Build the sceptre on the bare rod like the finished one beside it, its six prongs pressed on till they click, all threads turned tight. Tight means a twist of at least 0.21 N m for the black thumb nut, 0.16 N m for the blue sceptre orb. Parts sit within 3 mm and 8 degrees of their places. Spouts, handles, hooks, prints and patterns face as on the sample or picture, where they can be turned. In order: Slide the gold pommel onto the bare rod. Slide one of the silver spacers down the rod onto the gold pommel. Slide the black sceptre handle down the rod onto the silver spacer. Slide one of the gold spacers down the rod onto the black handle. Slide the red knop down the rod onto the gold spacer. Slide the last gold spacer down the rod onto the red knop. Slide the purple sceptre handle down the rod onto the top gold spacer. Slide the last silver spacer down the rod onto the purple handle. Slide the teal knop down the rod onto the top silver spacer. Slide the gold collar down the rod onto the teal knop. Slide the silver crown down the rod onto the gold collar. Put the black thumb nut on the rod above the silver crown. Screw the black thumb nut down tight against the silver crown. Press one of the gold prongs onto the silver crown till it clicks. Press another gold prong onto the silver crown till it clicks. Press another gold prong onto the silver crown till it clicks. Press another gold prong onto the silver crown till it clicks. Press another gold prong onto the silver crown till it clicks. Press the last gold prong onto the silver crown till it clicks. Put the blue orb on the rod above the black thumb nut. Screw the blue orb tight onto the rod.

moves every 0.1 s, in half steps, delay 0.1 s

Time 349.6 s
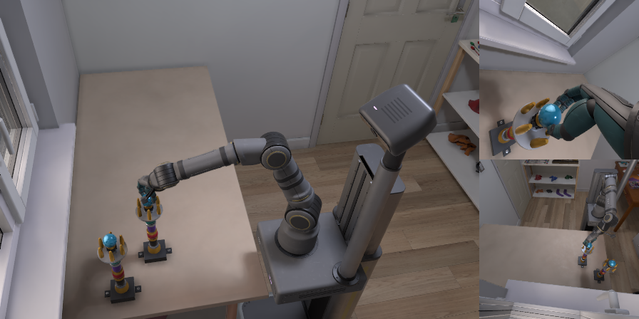C545 R439788488499600501437499578028t508519604i520561605m505559604e533725482

R492502492500512500500
hold
hold
hold
Rt508509499i499495500m500498500
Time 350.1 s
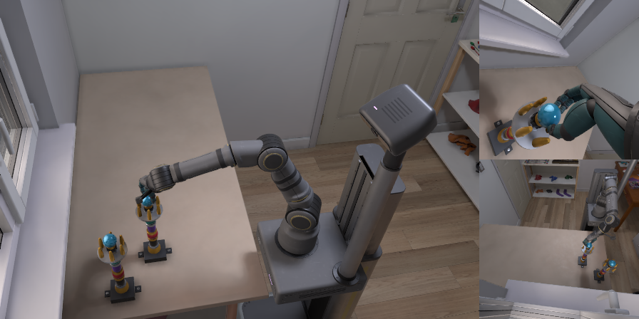C545 R439788488500600501446499584027t508519603i519561605m505558604e531726481

Rt501500500i500499500m500500501
Rt500499500i500501500m500501500
Rt501499500i500502500m500502500
R493502495t502499500i500502500m500502499
Rt502498500i500503500m500502500
Rt504491500i500509500m501510500
